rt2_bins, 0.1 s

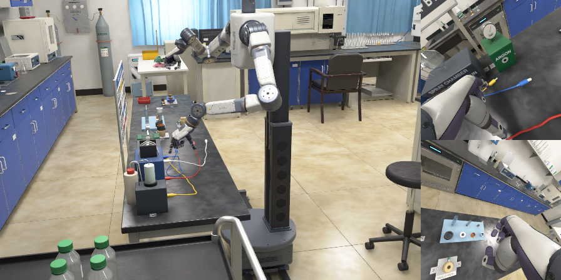R 436 -288 334, 0 0 -100, 84 -55 0, 12, tips 17 28 107, 18 66 108, 6 44 74, -10 40 66, -21 39 60. L 451 297 47, -8 -15 -99, -100 0 8, 72, tips 15 12 123, 15 -106 124, 6 -43 74, -10 -40 66, -21 -39 60. Base. Camera 587 2205 725, -13 -94 -32, -99 15 -3

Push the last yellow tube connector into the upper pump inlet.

0 128 128 128 128 128 128 222 128 128 128 128 128 128 128 128 128 128 128 128 128 128 128 127 127 122 128 128 128 64 128 128 128 128 128 128 128 128 128 128 128 128 128 128 128 128 128 128
